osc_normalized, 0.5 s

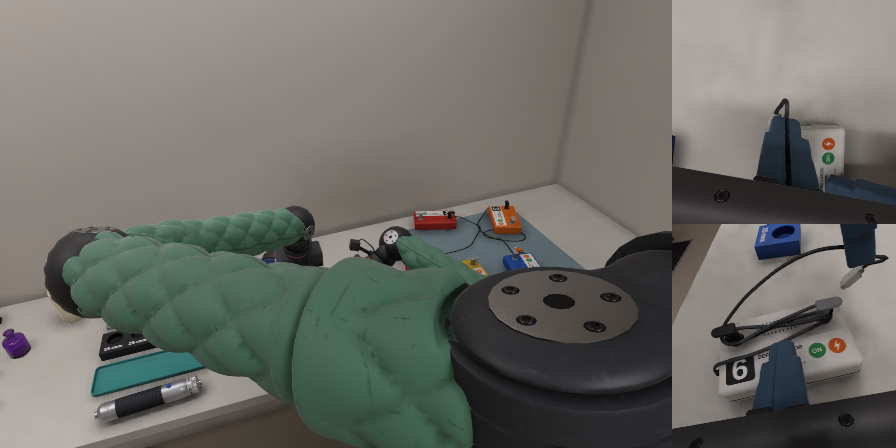R 804 229 43, -16 82 -54, 98 19 0, 0. L 866 307 83, 23 1 -97, -1 -100 -1, 1. Camera -66 406 845, 82 -18 -54, -26 -96 -8

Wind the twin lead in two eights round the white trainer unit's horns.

[0.002, 0.003, 0.000, 0.000, 0.000, 0.001, 1.00, -0.059, -0.017, 0.252, 0.009, -0.166, 0.071, 1.00]
